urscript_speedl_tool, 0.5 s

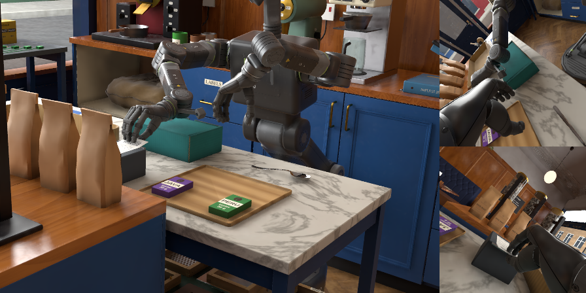R -209 519 1670, -42 71 -57, -41 -71 -57, 3, tips 15 38 124, 21 55 126, 4 56 125, -13 53 122, -28 52 110. L 68 453 1690, 3 99 -11, 79 -9 -61, 60, tips 15 -9 124, 21 -84 125, 4 -84 125, -13 -85 121, -28 -87 109. Base. Camera 603, 1 30 95, 100 -5 0

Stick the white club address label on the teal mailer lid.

speedl(in_tool([0.001, 0.063, -0.030, 0.00, 0.00, 0.00]), a=5) # right
rq_move(255) # right
set_thumb([0.000, 0.004, -0.001]) # right
set_index([-0.001, -0.005, -0.002]) # right
set_middle([0.000, -0.002, -0.001]) # right
set_ring([0.001, -0.003, -0.001]) # right
set_little([0.000, 0.000, 0.000]) # right
speedl(in_tool([0.000, 0.000, 0.000, 0.00, 0.00, 0.00]), a=5) # left
rq_move(94) # left
set_thumb([0.000, 0.000, 0.000]) # left
set_index([0.000, 0.000, 0.000]) # left
set_middle([0.000, 0.000, 0.000]) # left
set_ring([0.000, 0.000, 0.000]) # left
set_little([0.000, 0.000, 0.000]) # left
set_base([0.000, 0.000, 0.000])
